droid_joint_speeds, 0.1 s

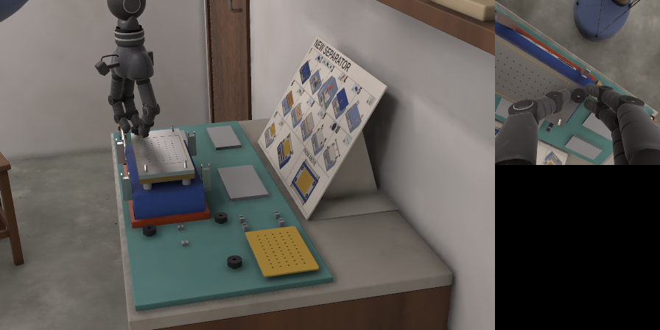R joints 126 10 -105 115 -67 29 74, 577 117 135, -1 0 -100, -53 85 0, 25, tips 0 -24 176, 15 22 178, -15 23 178. Torso joints 525. Base. Camera 577 -1286 650, 15 90 -41, 98 -18 -2

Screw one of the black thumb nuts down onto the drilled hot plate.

[0.13, -0.05, -0.17, -0.01, 0.21, 0.07, -1.80, 0.84, 0.000, 0.000, 0.000, 0.000, 0.000, 0.000, 0.000, 0.000, 0.000, 0.005, 0.000, 0.000, 0.00]
